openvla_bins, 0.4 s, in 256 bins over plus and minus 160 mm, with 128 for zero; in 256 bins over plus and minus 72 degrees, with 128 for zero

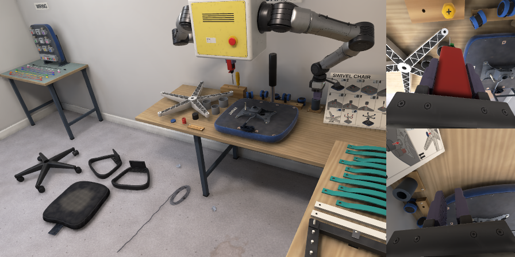R 722 -186 1693, 14 85 51, -54 50 -68, 18. L 261 -469 2025, 17 85 50, 66 28 -70, 42. Base. Camera 1640, -14 -84 -52

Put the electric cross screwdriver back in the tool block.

128 128 128 128 128 128 48 118 115 200 127 114 121 87 128 128 128
